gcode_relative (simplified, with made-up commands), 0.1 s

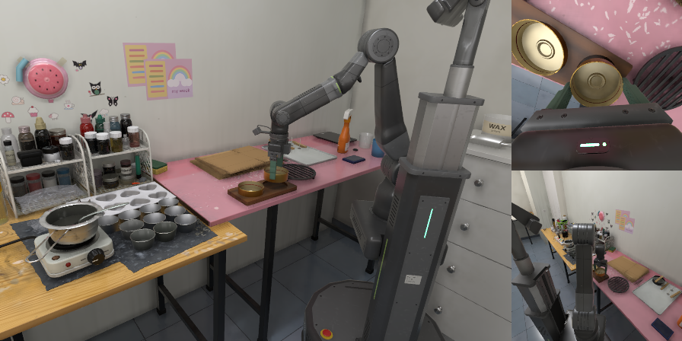R 79 447 851, 0 0 -100, 98 -21 0, 91. Base. Camera -1077 441 1292, 93 7 -36, 9 -99 5

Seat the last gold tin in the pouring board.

G91 G1 X-0.1 Y-0.2 Z-1.3 A0.0 B0.0 C0.0 S86.1
